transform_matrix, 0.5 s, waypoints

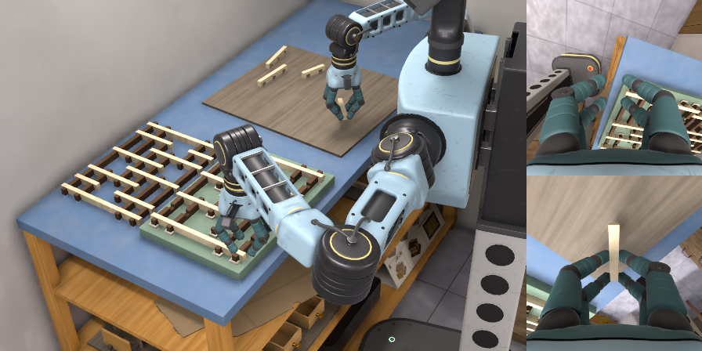R 325 -271 876, 0 -1 -100, -89 -45 0, 6, tips 18 -11 130, 19 11 131, -19 11 131, -19 -11 131. L 343 330 945, 1 -1 -100, 100 5 1, 20, tips 19 18 131, 19 -18 131, -19 -18 131, -19 18 131. Base. Camera -127 1309 1911, 32 -73 -60, -93 -36 -6
right matrix: 0.451 -0.893 -0.001 0.325 -0.893 -0.451 -0.006 -0.271 0.005 0.004 -1.000 0.876; gripper: 0.006; thumb: 0.018 -0.011 0.130; index: 0.019 0.011 0.131; middle: -0.019 0.011 0.131; ring: -0.019 -0.011 0.131
left matrix: -0.055 0.998 0.008 0.343 0.998 0.055 -0.006 0.330 -0.007 0.008 -1.000 0.945; gripper: 0.020; thumb: 0.019 0.018 0.131; index: 0.019 -0.018 0.131; middle: -0.019 -0.018 0.131; ring: -0.019 0.018 0.131
base: 0.000 0.000 0.000

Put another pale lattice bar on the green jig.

right matrix: 0.901 -0.434 0.001 0.341 -0.434 -0.901 0.002 -0.050 0.000 -0.002 -1.000 0.876; gripper: 0.000; thumb: 0.018 0.000 0.126; index: 0.019 -0.007 0.122; middle: -0.019 -0.007 0.122; ring: -0.019 0.007 0.122
left matrix: -0.055 0.998 0.008 0.342 0.998 0.055 -0.007 0.331 -0.007 0.008 -1.000 0.944; thumb: 0.019 0.017 0.131; ring: -0.019 0.018 0.130
